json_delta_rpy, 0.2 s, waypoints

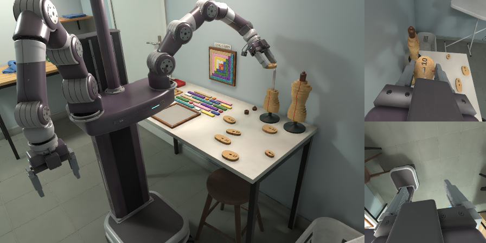R 307 -401 1006, 0 0 -100, 0 -100 0, 94. L 318 662 1095, 74 -7 -66, -12 -99 -3, 51. Base. Camera 1003 -499 1514, -67 56 -49, 67 74 -6

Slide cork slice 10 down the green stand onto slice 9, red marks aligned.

{"right": {"position": {"x": 0.2, "y": 0.7, "z": 0.2}, "rotation": {"roll": -0.1, "pitch": -0.1, "yaw": 0.0}}, "left": {"position": {"x": 4.2, "y": 36.0, "z": 13.4}, "rotation": {"roll": -0.2, "pitch": 4.1, "yaw": 0.5}, "grip": 0.44}, "base": {"forward": 0.1, "left": 0.0, "turn_left": 0.0}}
